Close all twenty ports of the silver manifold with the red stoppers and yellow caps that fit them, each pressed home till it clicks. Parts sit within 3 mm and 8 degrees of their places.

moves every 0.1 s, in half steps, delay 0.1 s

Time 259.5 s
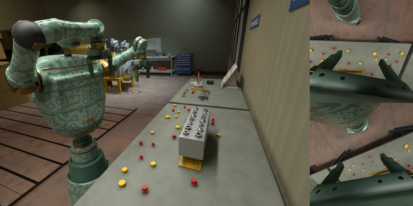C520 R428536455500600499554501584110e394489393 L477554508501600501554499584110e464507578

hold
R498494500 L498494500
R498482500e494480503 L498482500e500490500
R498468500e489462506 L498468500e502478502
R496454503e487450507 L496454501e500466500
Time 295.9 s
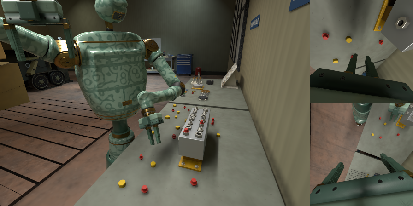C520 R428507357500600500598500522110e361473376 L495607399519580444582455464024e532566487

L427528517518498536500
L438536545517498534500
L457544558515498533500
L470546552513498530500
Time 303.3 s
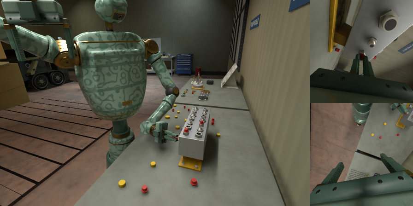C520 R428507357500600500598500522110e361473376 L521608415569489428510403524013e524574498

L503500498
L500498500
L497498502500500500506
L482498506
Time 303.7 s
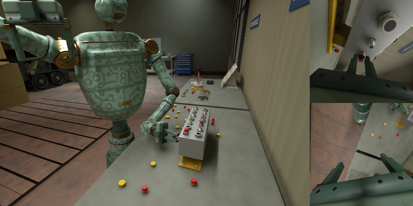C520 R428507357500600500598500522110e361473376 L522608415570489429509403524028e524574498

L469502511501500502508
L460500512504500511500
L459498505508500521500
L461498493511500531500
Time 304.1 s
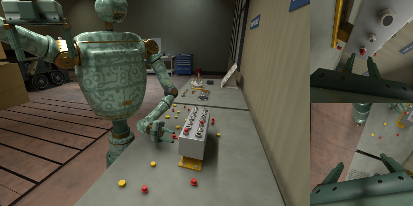C520 R428507357500600500598500522110e361473376 L516608417570495429515404522035e522576500

L463498480513500534500
L467496471514500536500e498496480
L469496467514500536500
L473496462514500536500
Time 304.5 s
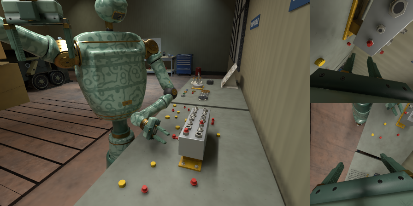C520 R428507357500600500598500522110e361473376 L508607412569519430538408513035e521576498

L475496461513502539500
L478496462513502539500
L480496463514500536500
L481496460514500536500e499492466
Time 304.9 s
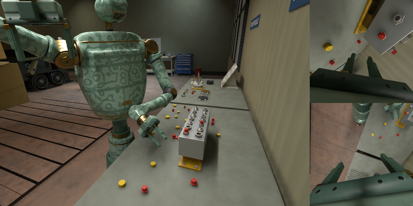C520 R428507357500600500598500522110e361473376 L504607404560544433561421503035e520575494

L480498458515502538500e500488465
L479502461515502538500e497488467
L477506465514500536500e493490469
L476514475512500537500
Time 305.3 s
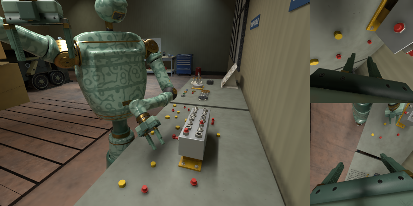C520 R428507357500600500598500522110e361473376 L500608396546565439580440495035e519573487

L475522485512500537500
L479528500514500536500
L484532512514500536500
L488536519515502538500
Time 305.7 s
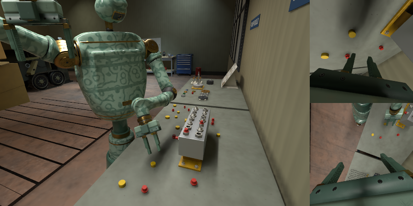C520 R428507357500600500598500522110e361473376 L495613393527580447593463491035e518572483

L492538518514502536500
L496536514513500534500
L497532511511500531500
L499526505510500524500
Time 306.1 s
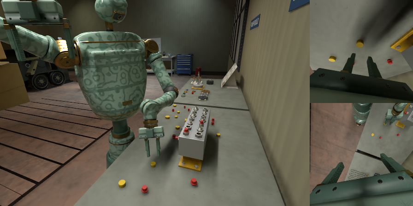C520 R428507357500600500598500522110e361473376 L493621397505590456599489488035e521572486

L501518502506500518500
L500508500503500510500
hold
L498500501
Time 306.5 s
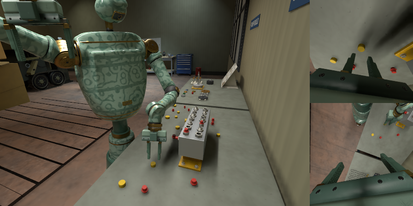C520 R428507357500600500598500522110e361473376 L493624397495591460599500488035e522571486

hold
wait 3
L499498503
hold
hold
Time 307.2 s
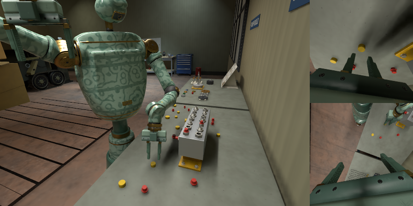C520 R428507357500600500598500522110e361473376 L493624397495591460599500488035e522571486

hold
L497516502
L493534504
L495538503
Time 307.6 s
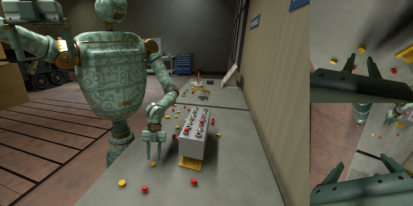C520 R428507357500600500598500522110e361473376 L493627398495591460599500488035e522572487

L499530503
L501520502
L500512500e502498499
L500506500e503496498
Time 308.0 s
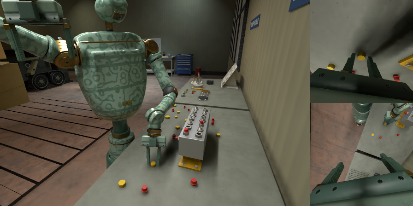C520 R428507357500600500598500522110e361473376 L492633398495591460599500488035e520573487

hold
hold
L500500500
L500500500500500500464
hold
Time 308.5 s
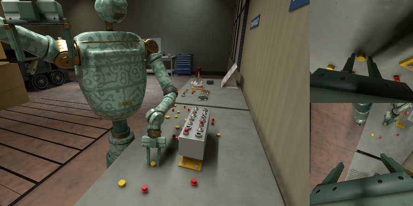C520 R428507357500600500598500522110e361473376 L492633398495591460599500488035e521572487

hold
hold
L499490503
L499476503
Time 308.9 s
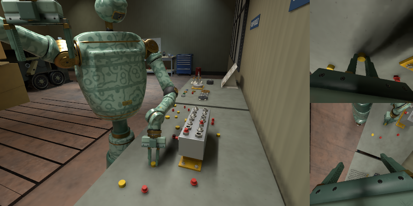C520 R428507357500600500598500522110e361473376 L492633398495591460599500488023e520572487

L501454502
L504432502
L508412502
L514398504
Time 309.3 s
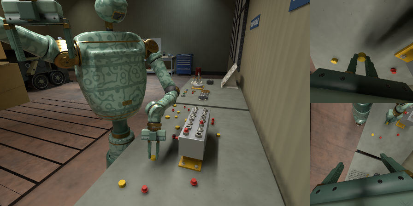C520 R428507357500600500598500522110e361473376 L493622398495591459599500488023e523571487

L521394504
L527394507500502500500
L538400510
L552404514
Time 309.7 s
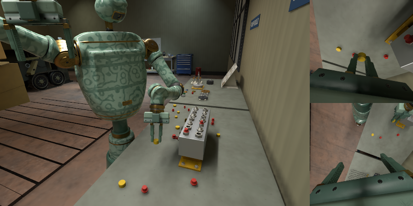C520 R428507357500600500598500522110e361473376 L498600399495591459599500488023e529567486

L567416516
L581432520
L594448522
L600460525
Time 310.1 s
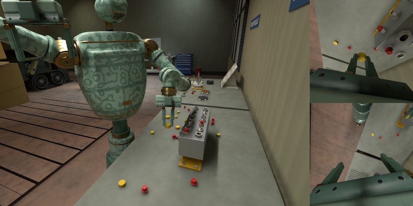C520 R428507357500600500598500522110e361473376 L513584403495591459599500488023e540558487

L605472524
L605484524
L602496524499500498500
L594508522
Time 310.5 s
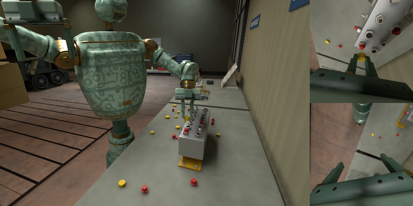C520 R428507357500600500598500522110e361473376 L535579408495591460599500488023e549552496

L573520518
L547530512e495514519
L524526505
L508512502
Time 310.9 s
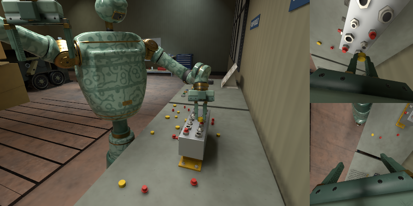C520 R428507357500600500598500522110e361473376 L548584411495591460599500487023e551551503

hold
hold
hold
L498510501
L498528501
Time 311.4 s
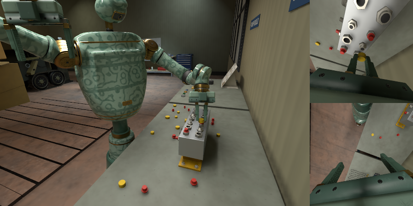C520 R428507357500600500598500522110e361473376 L549585411495591460599500488023e551552503

L498538501
L498540501
L498536501
L498532501
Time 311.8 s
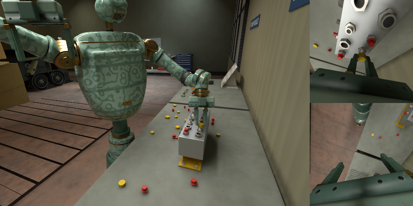C520 R428507357500600500598500522110e361473376 L549592411495591460599500487023e549555504

L500526500
L500526500
L500528500503498501500
L500530500
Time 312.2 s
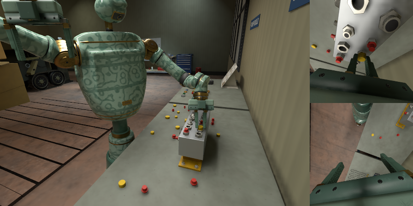C520 R427507358500600500598500522110e361473376 L549594411496591458599499487023e548556505

hold
hold
L500504500503500501500
L498506501504500502500
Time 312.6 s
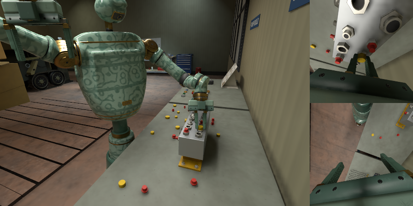C520 R427507358500600500598500522110e361473376 L549595411496591458599498488023e547557505

hold
L498504501501500502510
L498502501
hold
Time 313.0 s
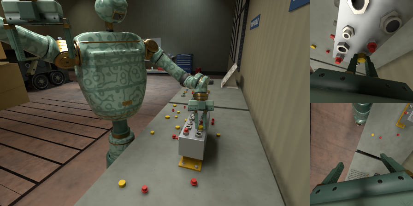C520 R428507357500600500598500522110e361473376 L549595411496591458599499488024e548557505

L500496500
L500492500
L498480501
L501466506503500501495
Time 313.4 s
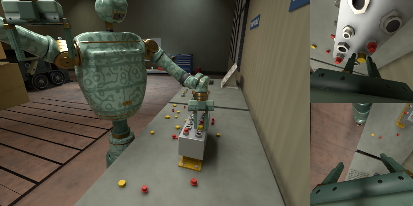C520 R428507357500600500598500522110e361473376 L549595411495591459599500488033e548556505

L512454525504500500500
L527448549506502499500
L542458575509502499500
L550468593511500498500
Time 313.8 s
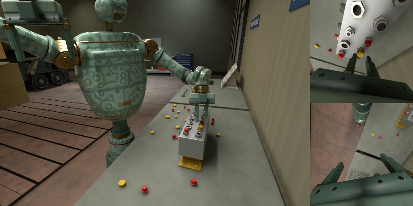C520 R428507357500600500598500522110e361473376 L551586416496592461599500488028e552551508

L556480604512500500500
L557488606512500500500
L557494606513500499500e506460582
L557498606512500497500
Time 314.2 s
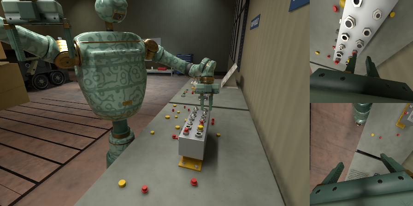C520 R428507357500600500598500522110e361473376 L563581437496595468599500488028e557542525

L557504606512500497500
L559508605512500500500
L558514603512500500500
L555520602512500497500
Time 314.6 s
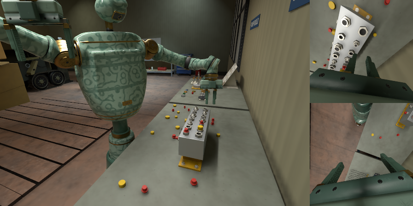C520 R428507357500600500598500522110e361473376 L575582459497597477599500488028e557532541

L554528600512500497500
L554538596512500497500
L549556587512500497500
L543574577511500498500
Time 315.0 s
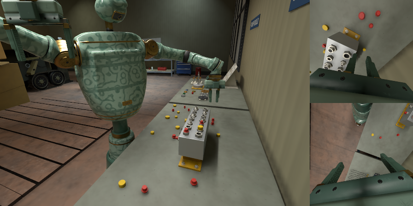C520 R428507357500600500598500522110e361473376 L587588480498599485599500488028e555522551

L532590558511498498500
L522602541512498497500
L510604522512500497500
L505596509511500498500
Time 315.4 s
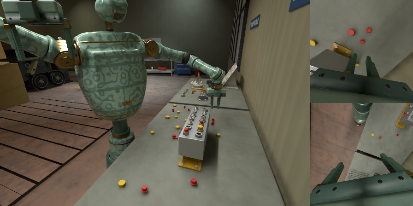C520 R428507357500600500598500522110e361473376 L594606493499600493599500488028e554527551

L501576502508500498500
L499554498505500497500
L499528498
L499510498
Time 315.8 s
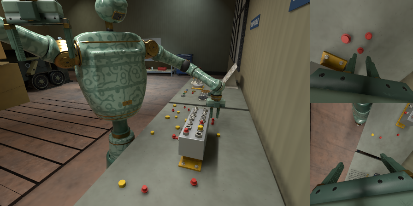C520 R428507357500600500598500522110e361473376 L595622494500600499599500488028e552539545

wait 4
L500498500
hold
hold
hold
